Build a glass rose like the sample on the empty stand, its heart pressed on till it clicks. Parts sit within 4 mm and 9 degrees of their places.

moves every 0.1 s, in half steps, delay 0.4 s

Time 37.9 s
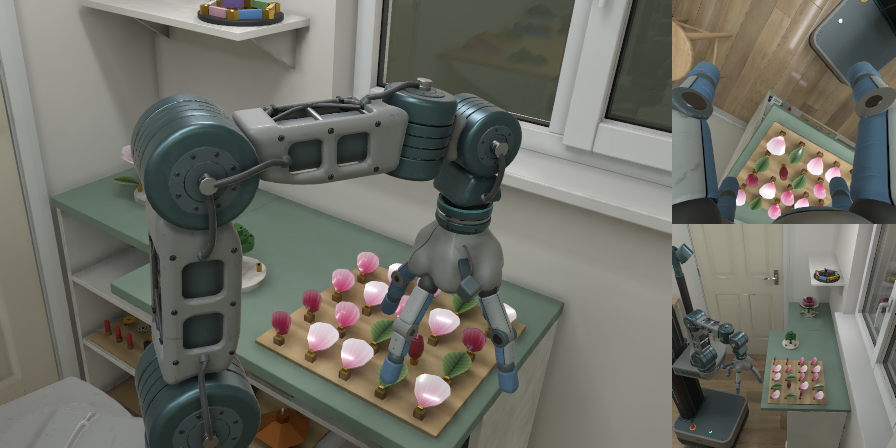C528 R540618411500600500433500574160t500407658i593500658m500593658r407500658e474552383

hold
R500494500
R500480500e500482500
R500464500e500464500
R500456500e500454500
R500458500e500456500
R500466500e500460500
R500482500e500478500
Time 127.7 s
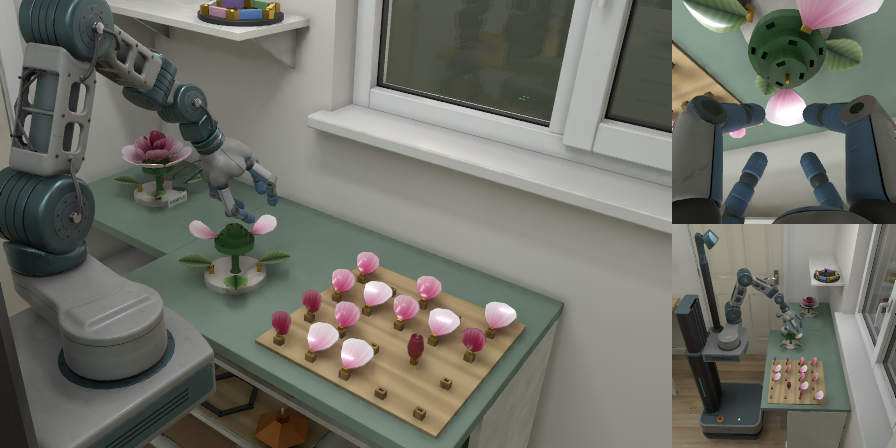C528 R465644553546585525518463591060t500461657i539500657m500540657r460500658e409546487

R608520435500472503500
R607528436500470503500
R604536435498470504500
R604540435500472503500
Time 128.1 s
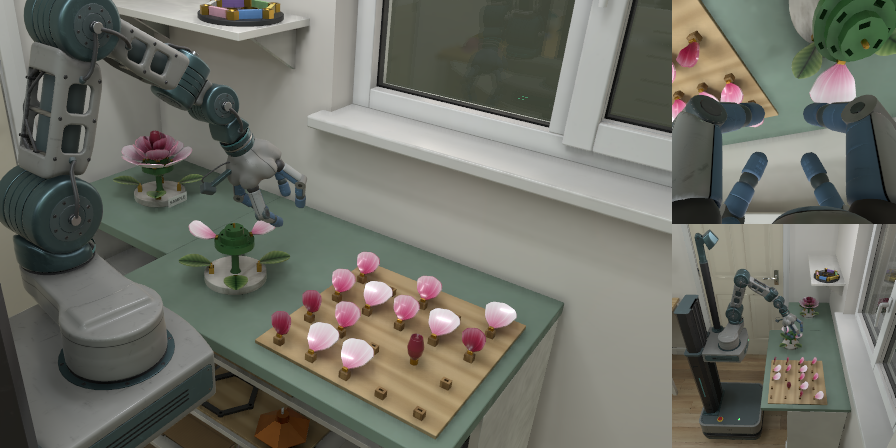C528 R485642541541586530507465593062t500460657i540500657m500540657r460500658e417544480

R604544435498476501500e610528495
R592546444500482500500e601534489
R571552459500490500500
R549550475500496500500
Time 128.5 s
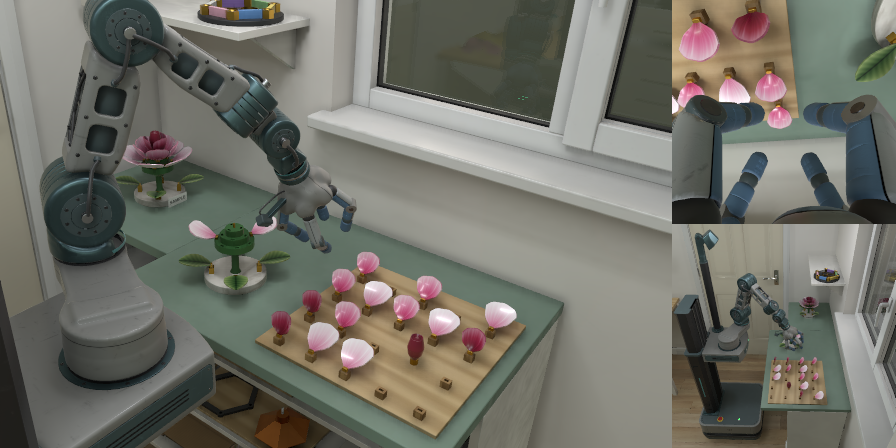C528 R507649527532587537487466593062t500460657i540500657m500540657r460500658e437545481

R524540493500498500500
R506522498
R500510500
hold
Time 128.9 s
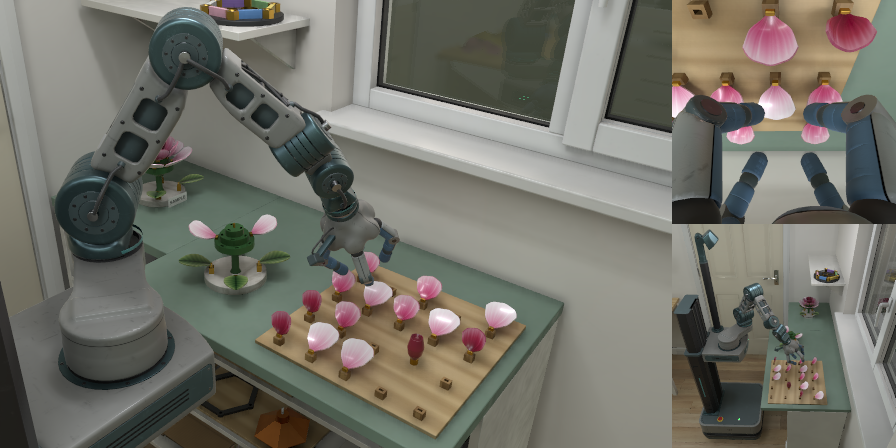C528 R523660518528588539479466592062t500460657i540500657m500540657r460500658e456552479

R500500500
hold
hold
R503510505
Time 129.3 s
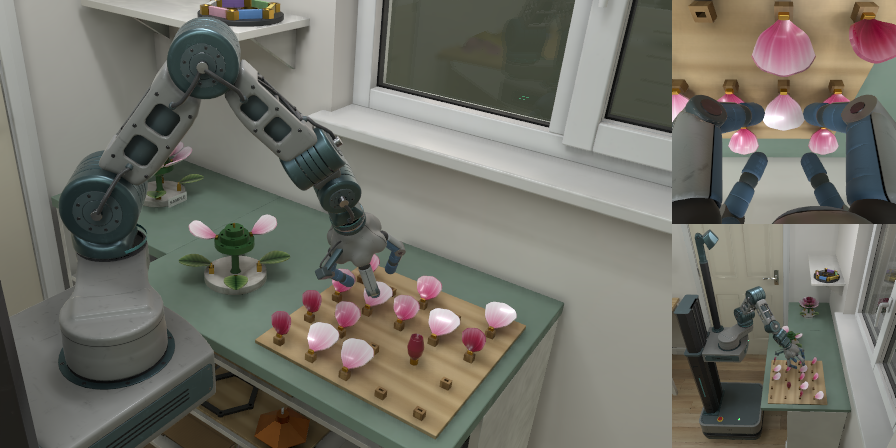C528 R524663518528588539479466592062t500460657i540500657m500540657r460500658e458554480

R508524511
R514544520
R519554526
R516550523
R512536516
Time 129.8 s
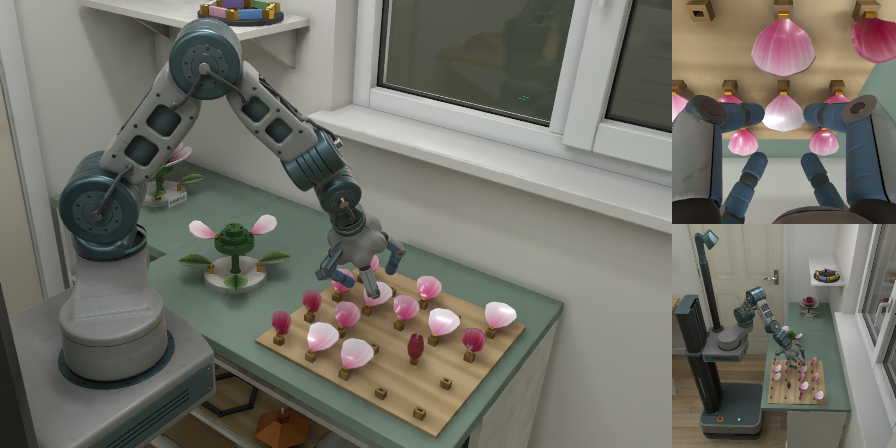C528 R524665519528588539479466592062t500460657i540500657m500540657r460500658e460555480

R507522510
R503512505
hold
R500502500
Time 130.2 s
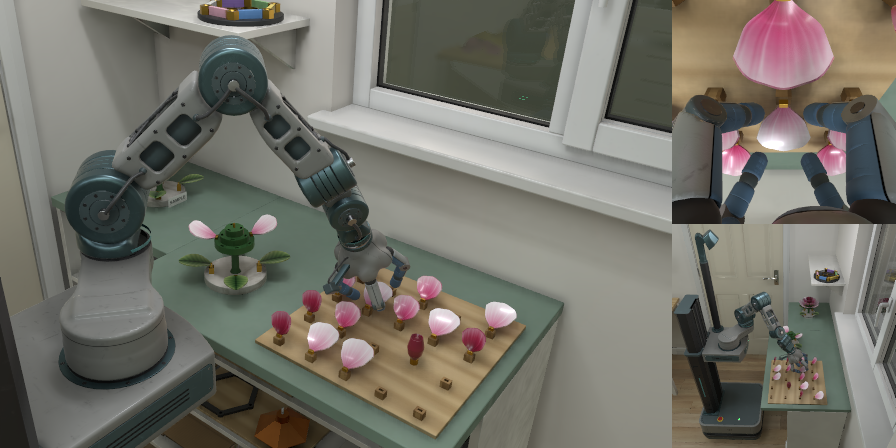C528 R528675523528588539479466592062t500460657i540500657m500540657r460500658e468562484

Rt500505500i496500500m500496500r506500499
hold
Rt500505500i496500500m500496500r505500500
Rt500505500i496500500m500496500r499500500
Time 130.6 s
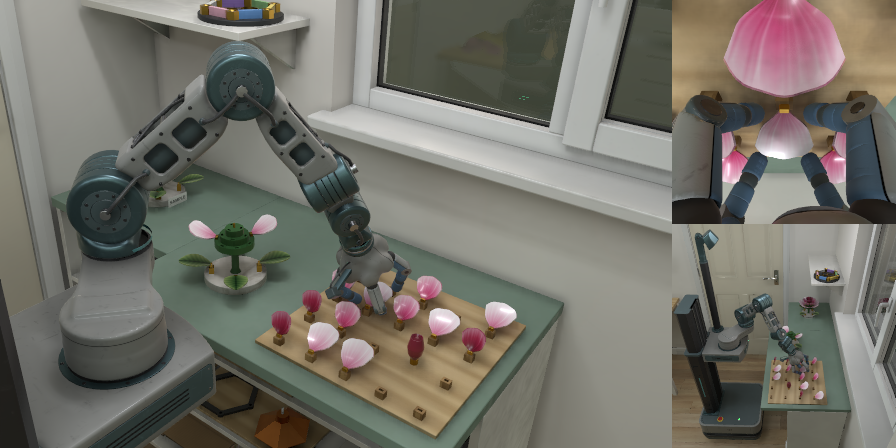C528 R528677524528588539479466592062t500460657i540500657m500540657r460500658e469563484

Rt500505500i496500500m500501500r499500500
Rt500499500m500501500
Rt500502499m500495499r505500499
Rt500505498i493500498m500490498r510500498
Rt500507498m500490497r510500497
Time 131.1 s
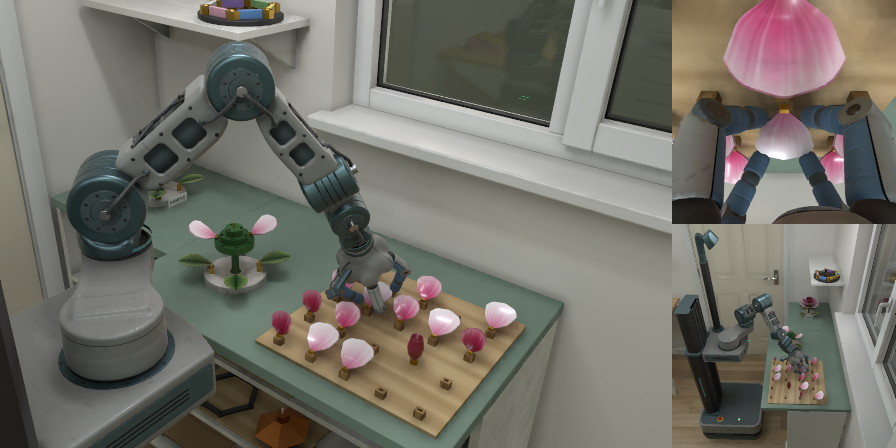C528 R528677524528588539479466592053t500466658i535500657m500537658r463500658e469563484

Ri492500497
hold
R500496500503500498500
R499494498507500495500i493500498
R498492497508500494500
R499490498
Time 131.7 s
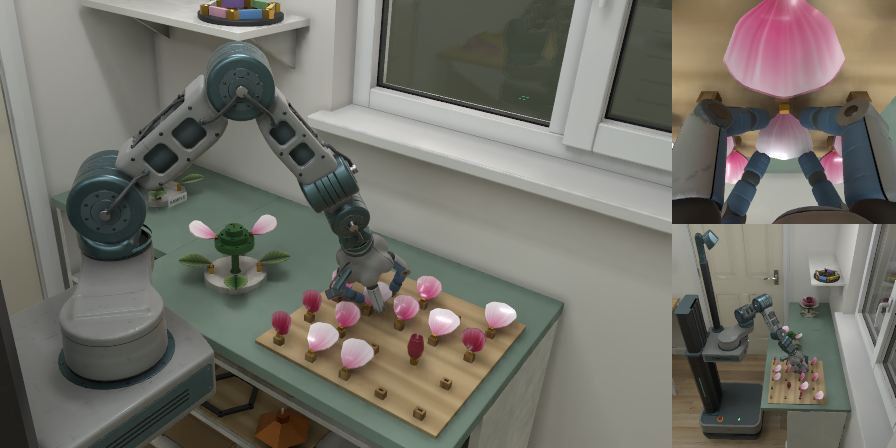C528 R528677524528588539479466592051t500467657i534500657m500536657r464500657e469563484

R500484500
R500480500
R500480500
R500486500
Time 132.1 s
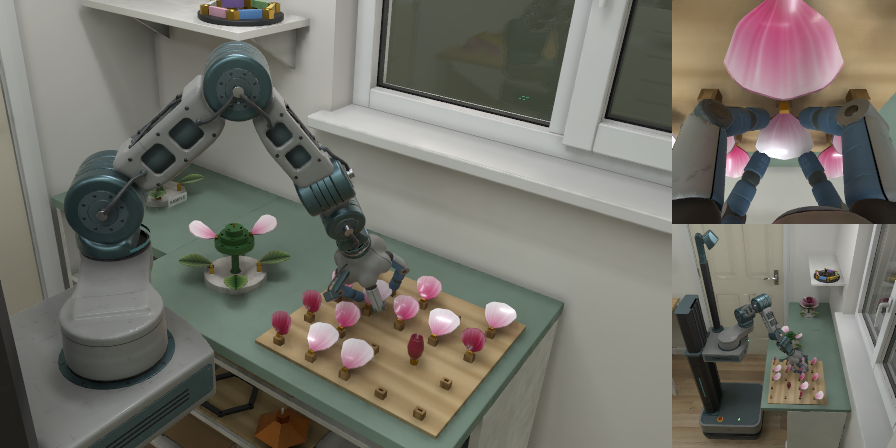C528 R528675524531585543477463590051t500467657i534500657m500536657r464500657e468562483

hold
R500498500
hold
hold
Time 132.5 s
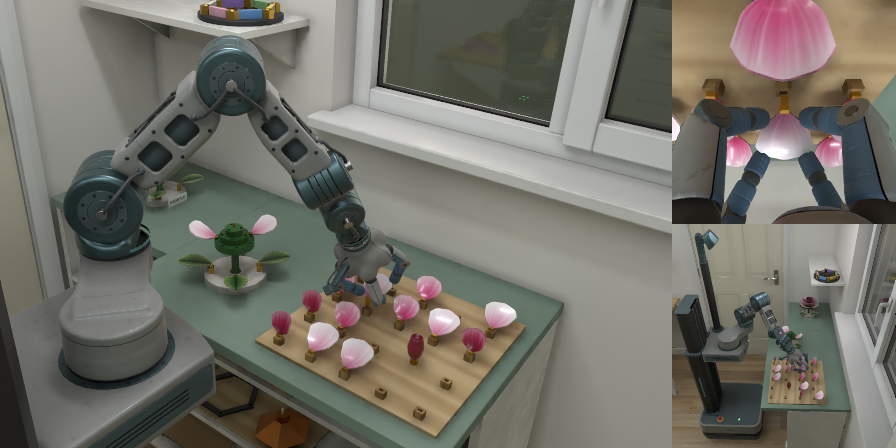C528 R528672524531585543478463590051t500467657i534500657m500536657r464500657e466560482

R502492499
R500482500
R500466500
R497454500
R491446501500508500500
R483442504501516502500
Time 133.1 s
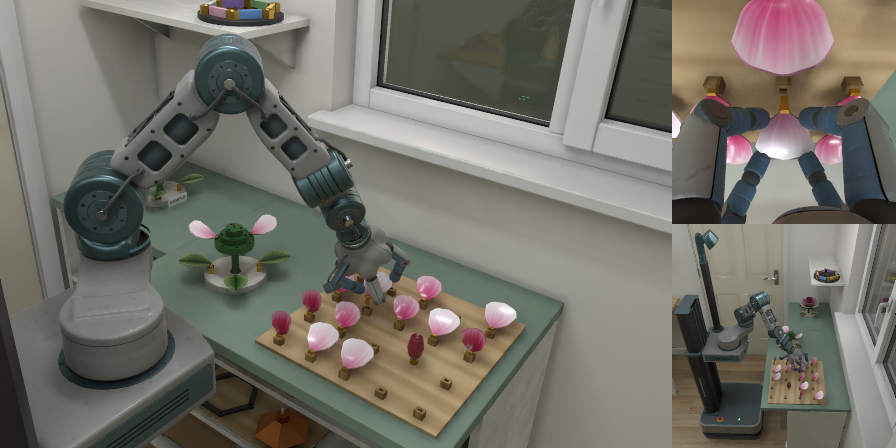C528 R528670524531585543478463590051t500467657i534500657m500536657r464500657e465559482

R470448509501528502500i492499498m501492498r508499498
R459454512500540500500i492499498m501492498r508499498
R447464516500550500500i492499497m501492498r508499498
R441472517500558500500i492499497m501492497r508499497
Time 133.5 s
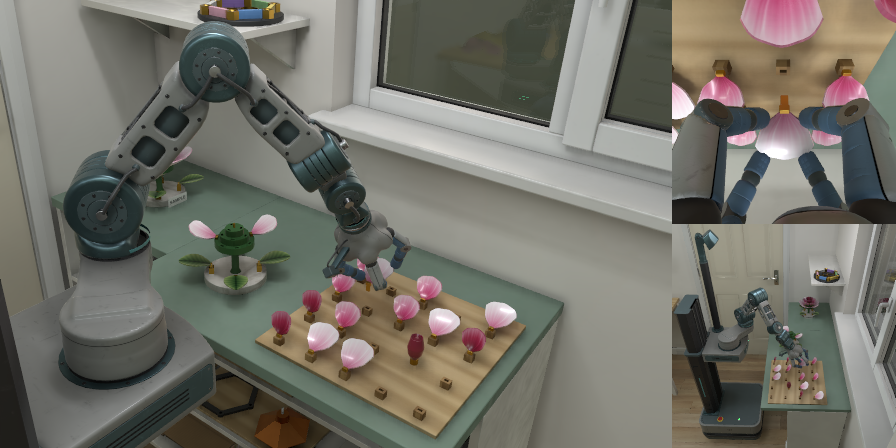C528 R527660524533585542481463591051t500467657i534500657m500536657r464500657e457553482

R440480516497562500500i492499497m501492497r508499497
R441480517497562500500i493499497m501492497r508499497
R441480517500562500500i493499497m501492498r508499498
R438482517500562500500i493499497m501492498r508499498
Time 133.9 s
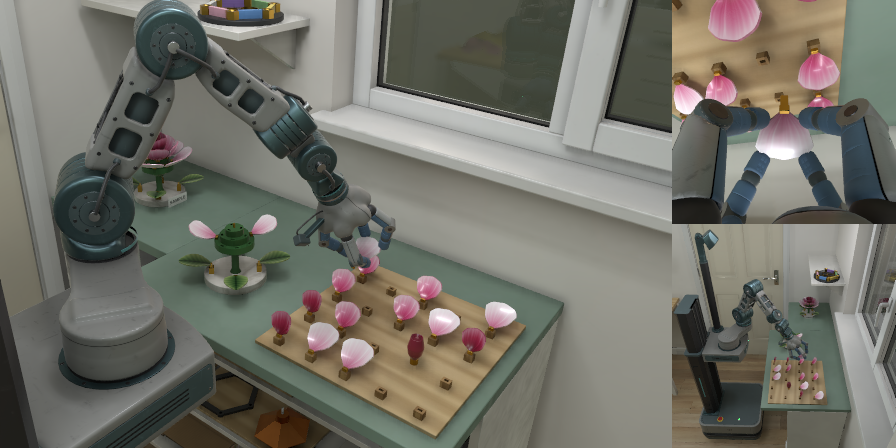C528 R518651526543585530510462592051t500467657i534500657m500537657r464500657e439547485

R438482517497562500500i492499498m501492498r508499498
R440484516497562500500i493499498m501492498r508499498e470520544
R440486516498562501500i493499498m501492498r508499498e477524546
R438488513498562501500i492499498m501492498r508499498e482528550
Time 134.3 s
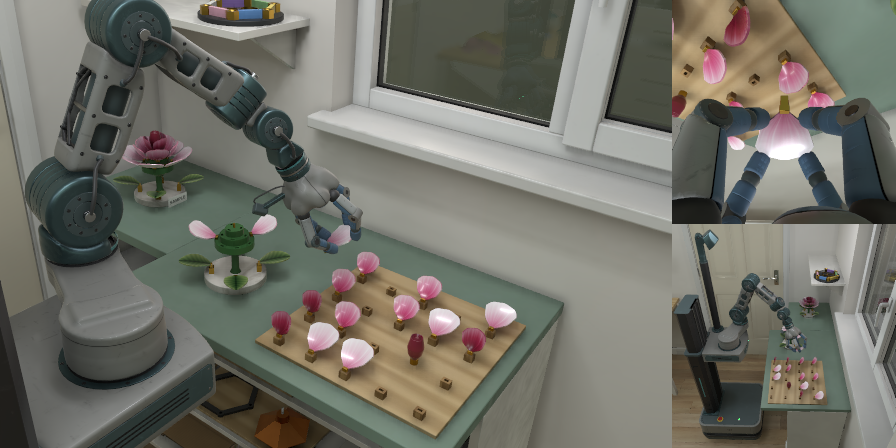C528 R507647529551585511545462581051t500467657i534500657m500537657r464500657e429547488

R439490511498562501500i492499498m501492498r508499498
R439492511500562500500i492499498m501492498r508499498
R440494509500564500500i492499497m501492498r508499497
R439496507498564501500i492499497m501492498r508499497
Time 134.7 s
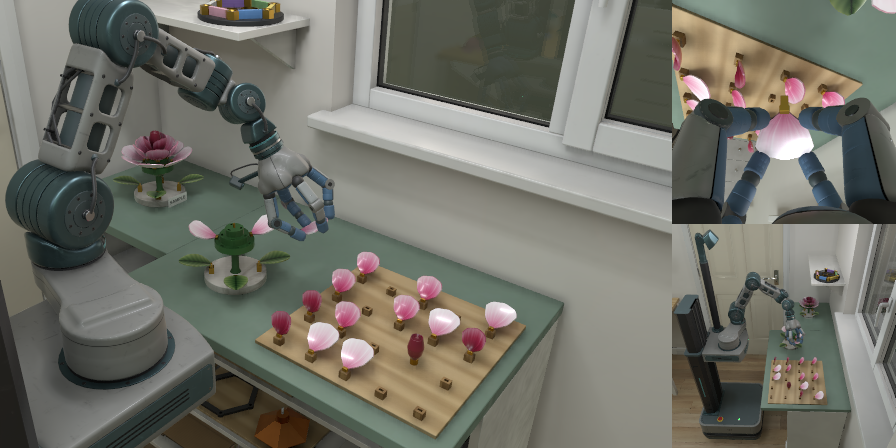C528 R493643531550585485579462548051t500467657i534500657m500537657r464500657e421551499

R439498504498562501500i492499497m501492498r508498497
R440500501498560501500i492499498m501492498r508498498
R440502501498552501500i492499498m501492498r508498498
R442510502498542501500i492499498m501492498r508498498
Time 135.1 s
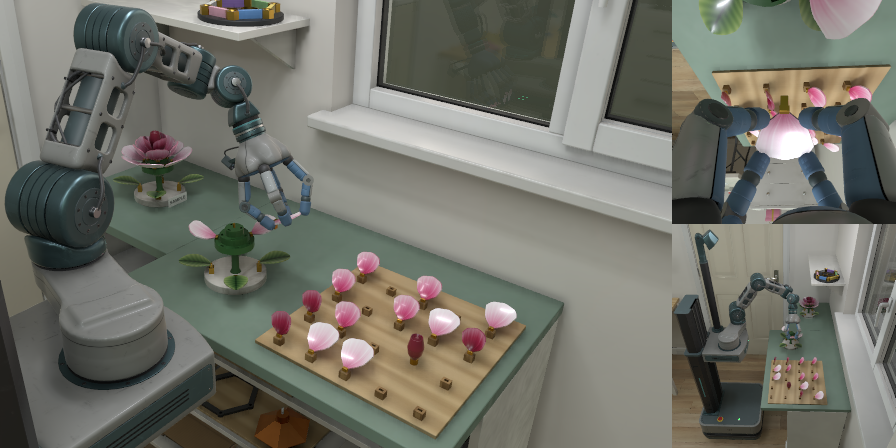C528 R479641533538585465592462508051t500467657i534500657m500537657r464500657e420557509

R453528499498530501500i492499497m502492498r508498498
R464542498500520503500i492499497m502492498r508498498
R483546500i492499497m502492498r508498498
R496542501i492499498m502492498r508498498
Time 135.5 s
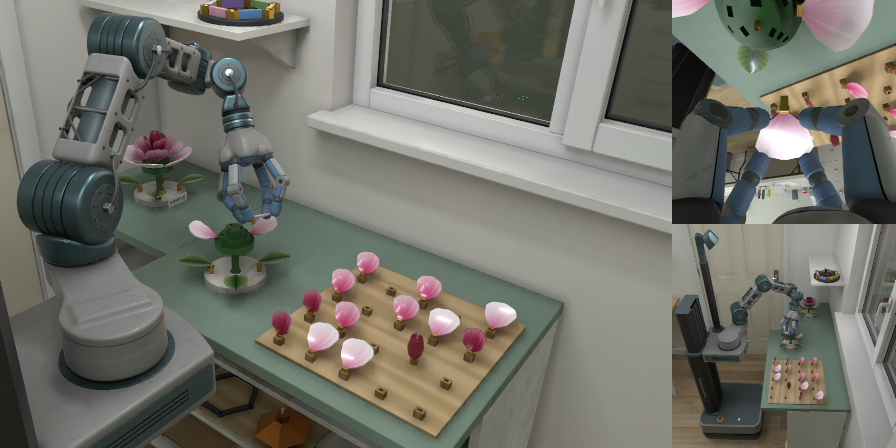C528 R467641533523585453589462474051t500467657i534500657m500537657r464500657e421560515

R500532500i492498498m502492498r508498498
R500522500i492498498m502492498r508498498
R500510500i492498497m502492498r508498498
Ri492498497m502492498r508498498
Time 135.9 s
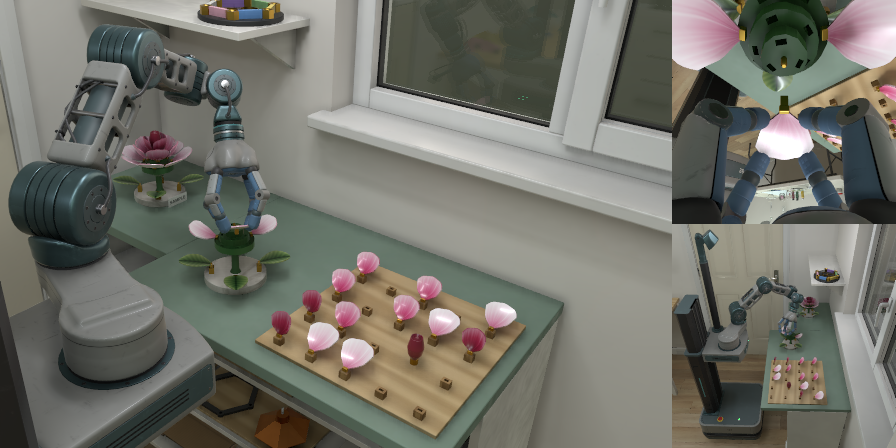C528 R459649533515585450584463461051t500467657i534500657m500537657r464500657e419567518

Ri492498497m502492498r508498498
Ri492498497m502492497r508498497
Ri492498497m502492497r508498497
Ri492498497m502492497r508498497
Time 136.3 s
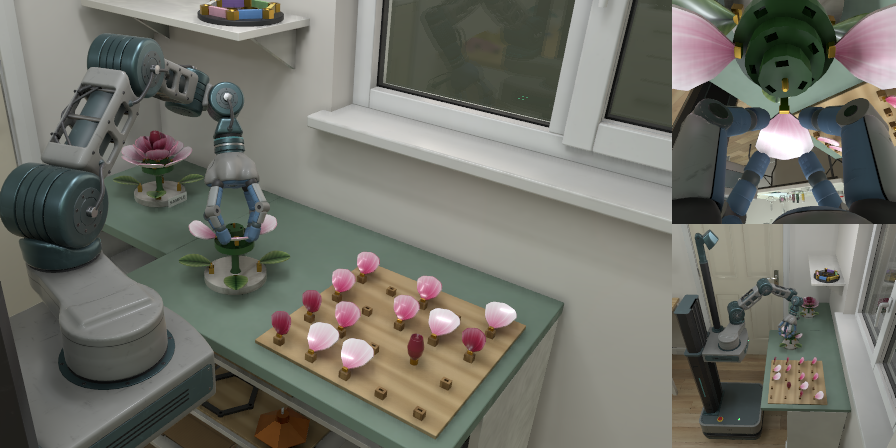C528 R459653533514585450584463461051t500467657i534500657m500537657r464500658e419568518

R500500500i492498497m502492498r508498497
R500506503i492498497m502492498r508498498
R499510506499502498500i492498497m502492498r508498498
R499510506i492498498m502492498r508498498
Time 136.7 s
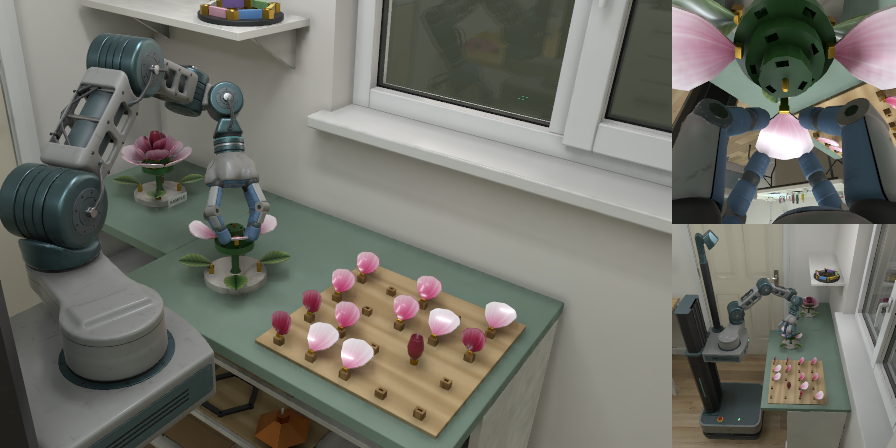C528 R459653533514586450584463461051t500467657i534500657m500537657r464500657e419568518

R500508503i492498498m502492498r508498498
R500506500i492498498m502492498r508498498
R500506500i492498497m502492498r508498498
Ri492498497m502492498r508498498
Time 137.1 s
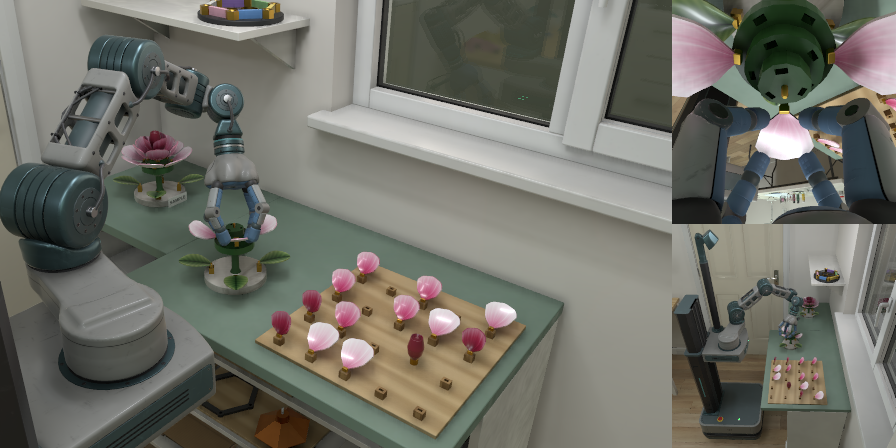C528 R459655534515585450584462460051t500467657i534500657m500537657r464500657e419569518

Ri492498497m502492498r508498498
Ri492498497m502492498r508498497
Ri492498497m502492498r508498497
Ri492498497m502492498r508498497
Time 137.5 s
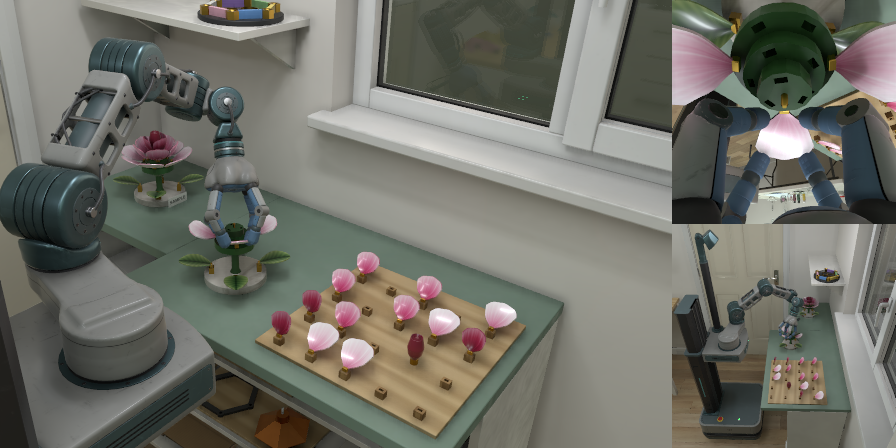C528 R459656534515585450584462460051t500467657i534500657m500537657r464500658e419570519

R500504500500498503500i492498498m502492498r508498498
R500510500i492498498m502492498r508498498
R500510500501500502500i492498498m502492498r508498498
R500508500503500500500i492498497m502492498r508498498
R499506498504500502500i492498497m502492498r508498498
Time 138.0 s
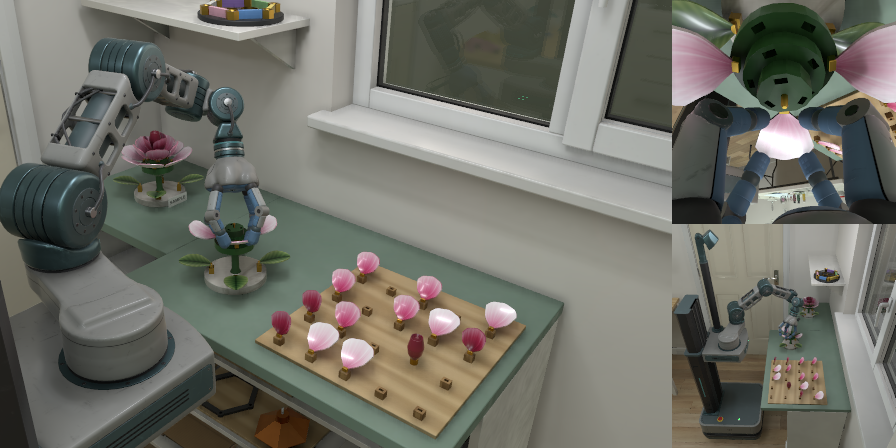C528 R459656534515585450584462460051t500467657i534500657m500537657r464500657e419570519

Ri492498497m502492498r508498498
R500502500i492498497m502492498r508498498
Ri492498497m502492498r508498498
Ri492498498m502492498r508498498
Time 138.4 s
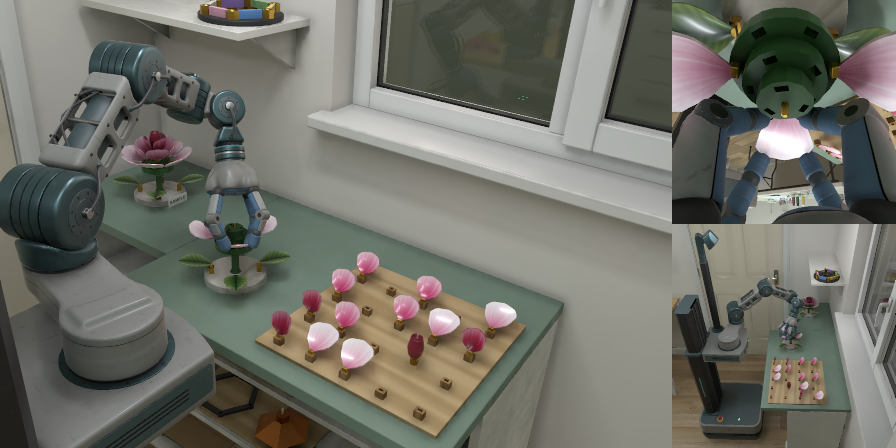C528 R459658534514586450584464461051t500467657i534500657m500537657r464500657e419571519

R500500500i492498498m502492498r508498498
Rt500504498i494499498m501494498r506498498
Rt500501499i498500499m500498499r502499499
Rt500499500i501500500m500501500r499500500
Rt500497500i503500500m500503500r497500500
Rt500496500i504500500m500504500r496500500
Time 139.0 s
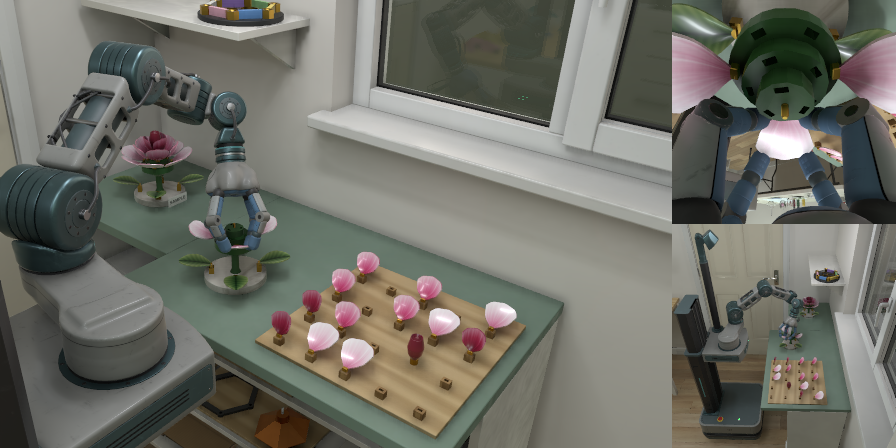C528 R459659534513586451585465460052t500467657i534500657m500538657r463500658e419571518

Ri503500500
Rt500497500m500499500r499500500
Rm500498500
Ri501500500
R500492503
R497484510t500499500
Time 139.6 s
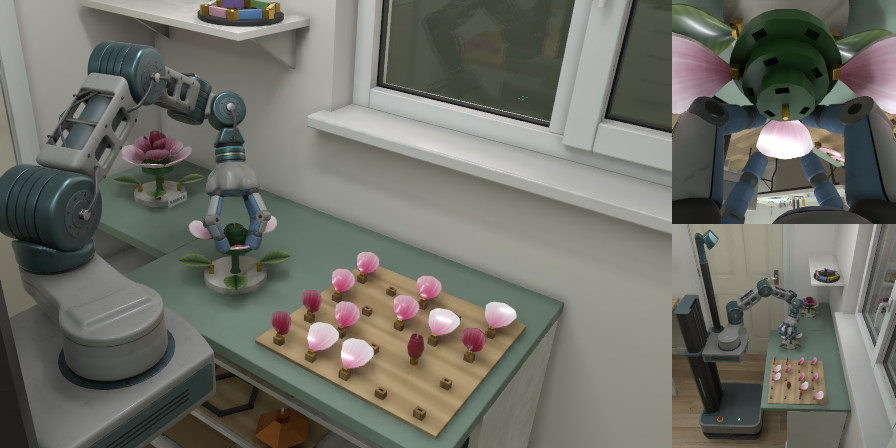C528 R459659534513586451585465460060t500463657i538500657m500541657r460500658e419571518

R496468515
R496454518
R497440517
R502436506500498500500t500505500i495500500m500495500r506500500
R516450484500492500500t500510500i490500500r510500500
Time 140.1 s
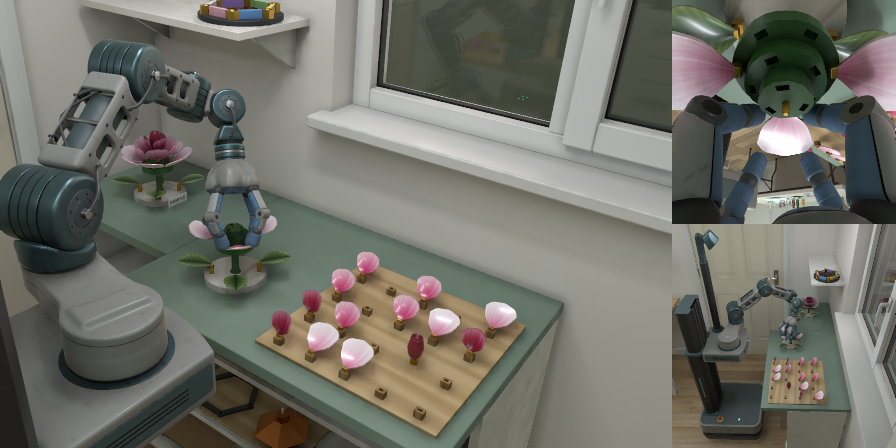C528 R459656536513586451585465460059t500461657i539500657m500539657r460500658e419570519

R526468461500484500500i495500501m500495500r505500500
R536484447500468500500t500504500i496500500m500495500r506500500
R539494440500452500500t500502500i497500500m500495500
R537502439500436500500i497500499m500498499r503500499
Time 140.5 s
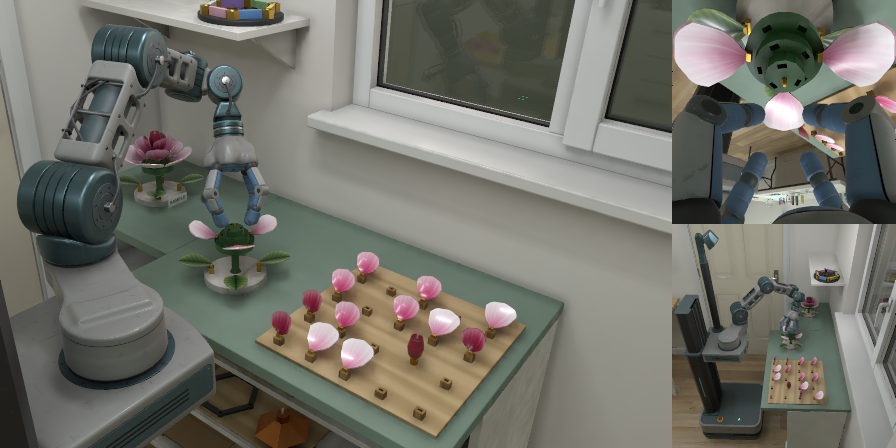C528 R459644538514587452585465461055t500463657i537500657m500537657r463500658e420562518

R537508439500426500500t500505499i492500498m500494498r507500498
R537510439503420500500t500501500i498500499m500498499r503500499
R537512439503420500500t500503499i494500498m500493498r507500498
R537516439501420502500t500498501i503500501m500501501r497500501
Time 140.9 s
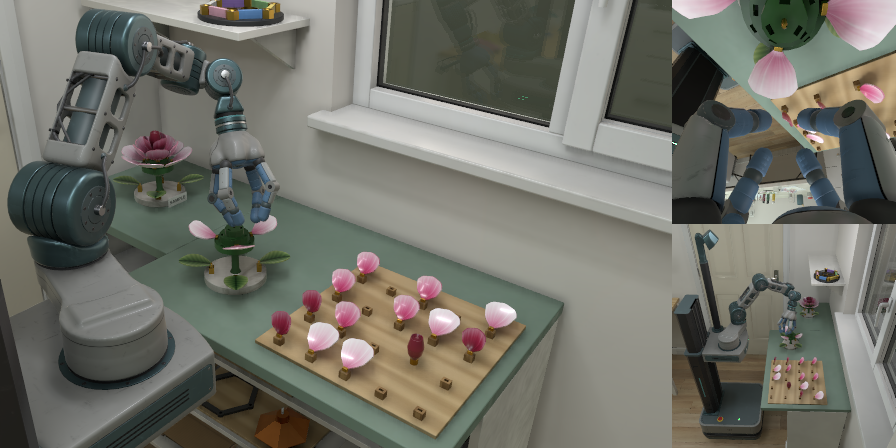C528 R466641528524587456592465481043t500470657i531500657m500532657r469500658e418556508

R539518440501420502500
R539520440501418502500
R537522439502418503500m500502501
R539524440501420504500
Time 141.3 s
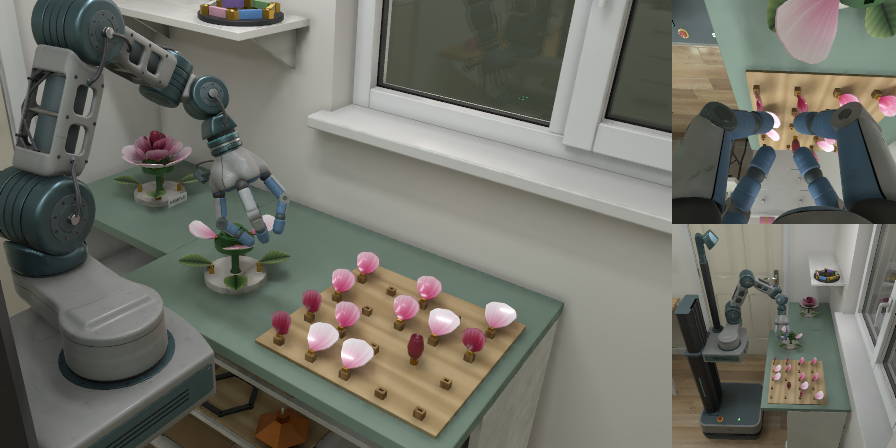C528 R475644514544587479586466539034t500473656i526500656m500526656r475500656e411545482

R541524441500420503500
R541522441501422502500e549506482
R543522440501426502500e574512476
R543524440500436500500e593514485
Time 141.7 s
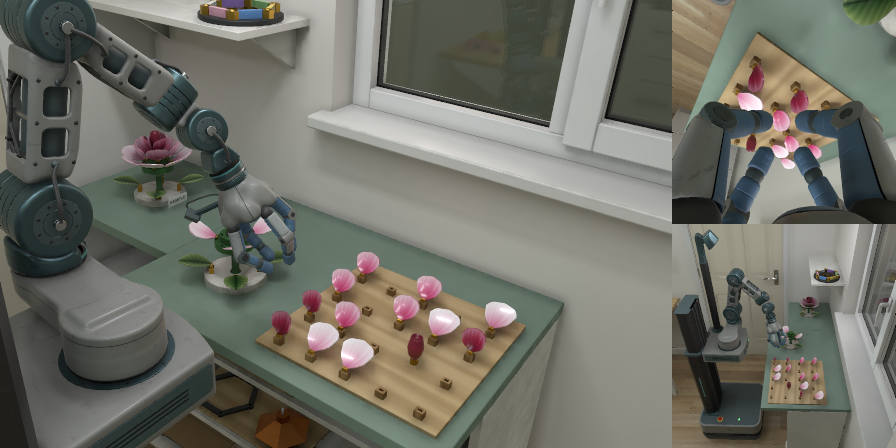C528 R483649502546588507550467580039t500471657i529500657m500529657r471500657e409542469

R542530445500448500500e601514494
R535538460500466500500e592518491
R525542470500480500500e576520485
R514536482
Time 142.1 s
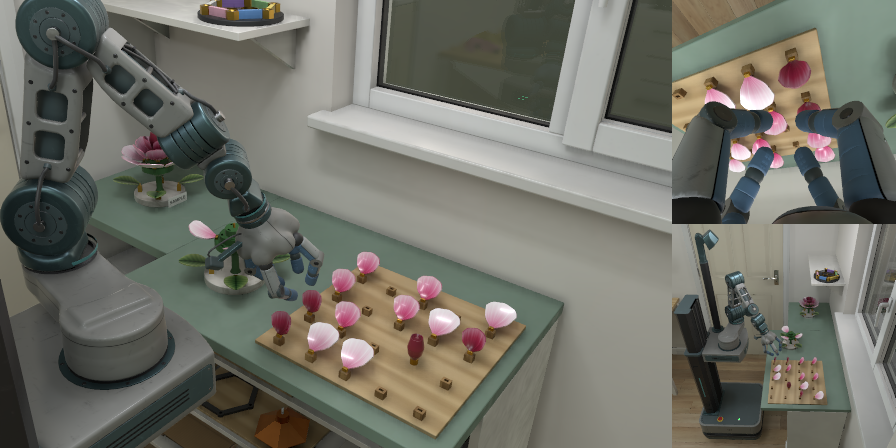C528 R491653490534589530501468595040t500471657i529500657m500529657r471500657e423543466

R508526494
R503512500
hold
R500500500500500500500
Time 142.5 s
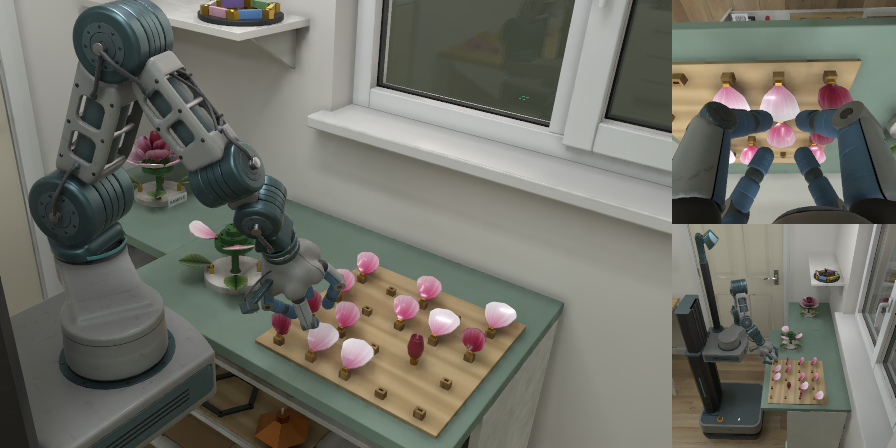C528 R498661482526589537479468592040t500471657i529500657m500529657r471500657e440547463

hold
hold
R502508503
R505518507
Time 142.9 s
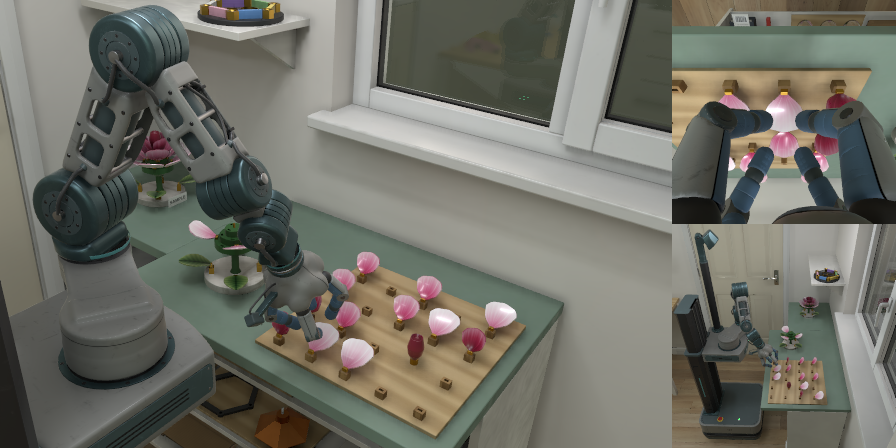C528 R498664482526589537479468592040t500471657i529500657m500529657r471500657e441548463

R509530513
R512540516e547516503
R510538517
R509528513
R505516507
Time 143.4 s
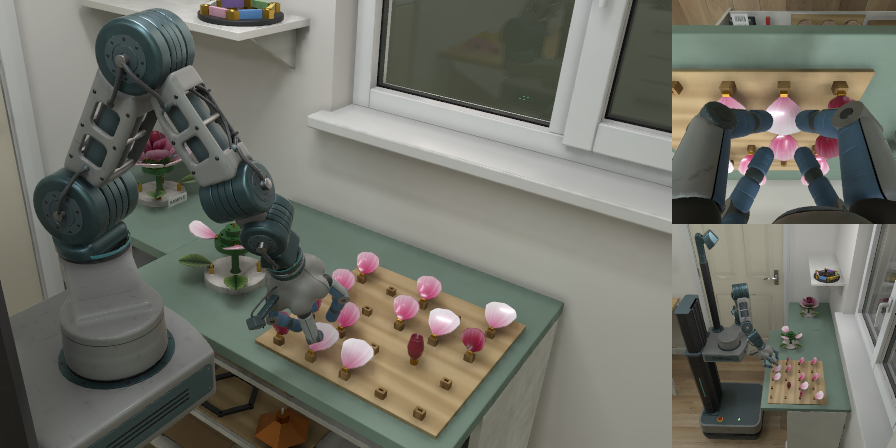C528 R500667484526589537479468592040t500471657i529500657m500529657r471500657e445550463

R503510505
R503508505
R502508503
hold
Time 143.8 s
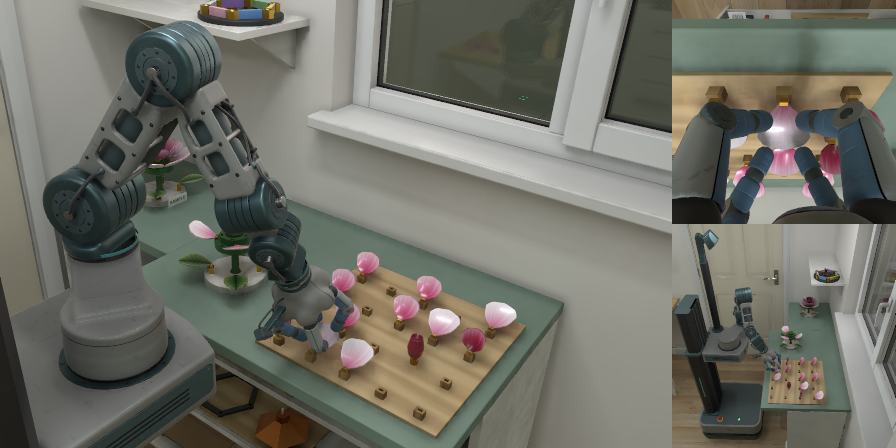C528 R501674486526589537479468592040t500471657i529500657m500529657r471500657e452553463

hold
Rt500505500i496500500m500495500r504500500
hold
Rt500505500i496500500r505500500
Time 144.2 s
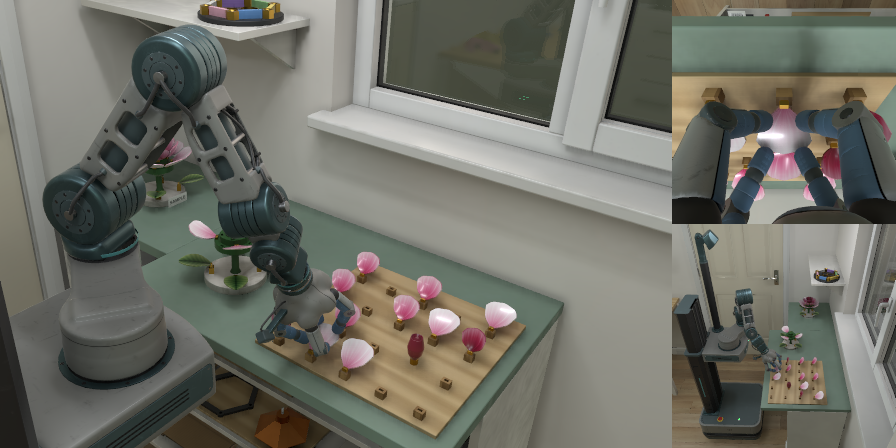C528 R502675487527589537479468592040t500471657i529500657m500530657r471500657e453553463

Rt500501500i499500500m500499500r505500500
Rt500505497i493500497m500492497r507500497
Rt500514493i480500490m500479490r520500490
Rt500522488i468500482m500467481r532500481
Rt500525487i465500479m500464478r535500479
hold
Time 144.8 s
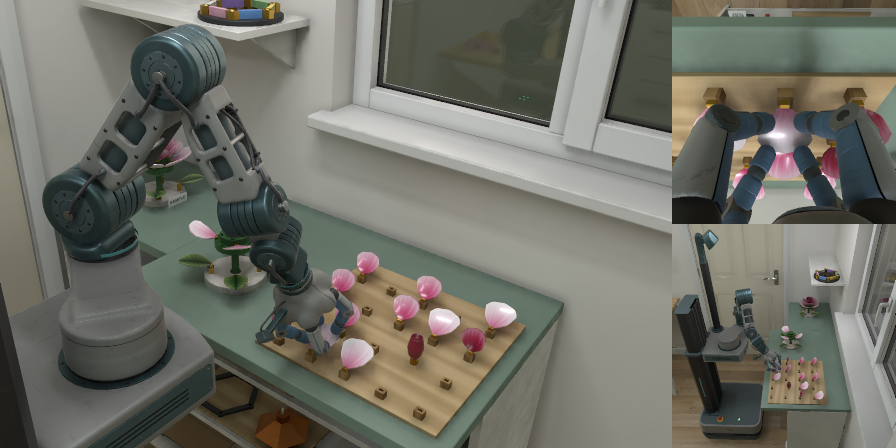C528 R502675487527589537479468592035t500474658i527500658m500528658r474500658e453553463

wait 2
R498500501502500499500
R497496500505500497500
R496494498507500495500
R498494497507500495500
R499494498
R499492498
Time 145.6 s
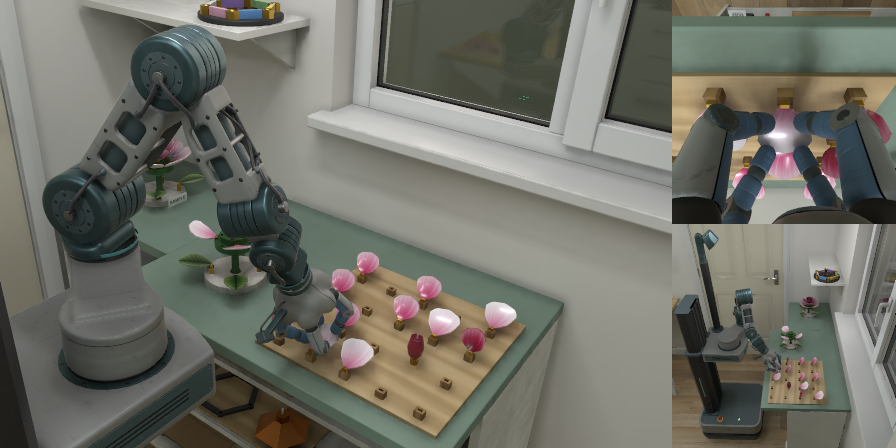C528 R502675487528588538479467592034t500474657i527500657m500528658r474500658e453553462

R499484498502500499500
R497480500
R498480501
R503484500
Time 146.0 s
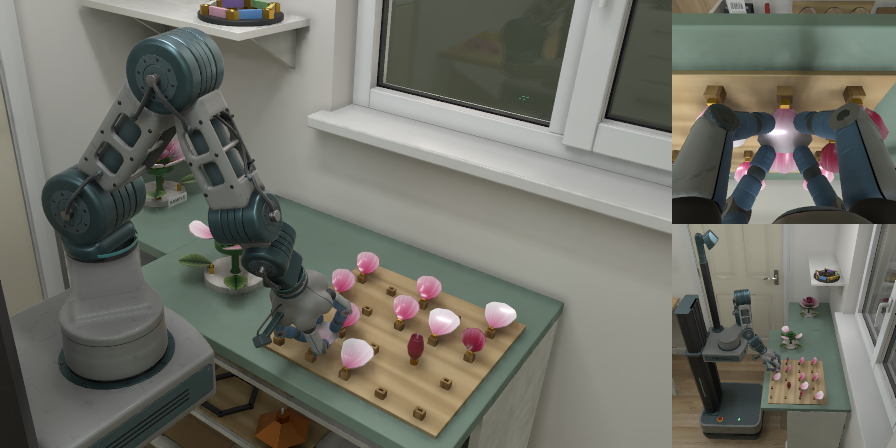C528 R501674486530586541478464591034t500474657i527500657m500528658r474500658e452554460

R502492499
hold
hold
hold
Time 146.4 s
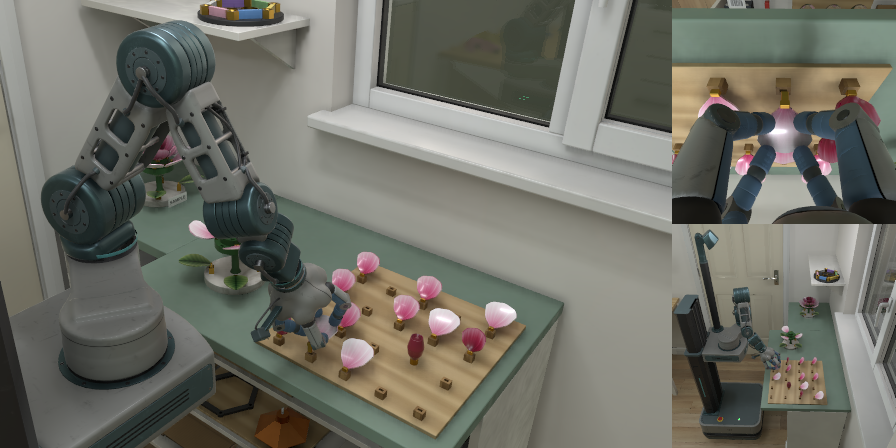C528 R501669486530586542478464591034t500474657i527500657m500528658r474500658e449551461

R500492500
R500480500
R500466500
R500456503
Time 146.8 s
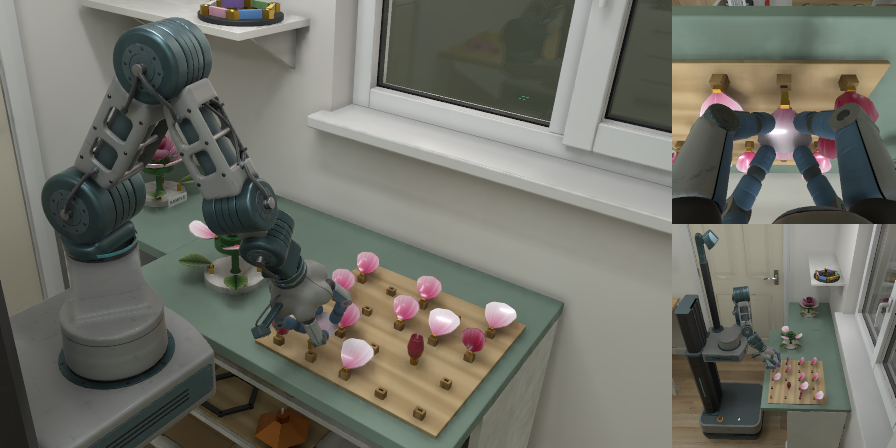C528 R501669486530586542478464591034t500474657i527500657m500528658r474500658e449551461

R495450506500500503500
R489448513500498503500
R485450520500494503500
R481456526500492503500
